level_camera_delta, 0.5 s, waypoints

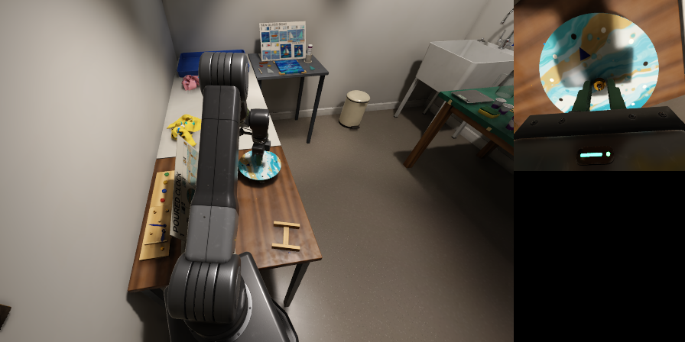R 13 703 723, 0 100 0, 21 0 98, 26. Base. Camera 775, 0 73 68, 100 0 0

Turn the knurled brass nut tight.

R500500500500380500500 B500500500
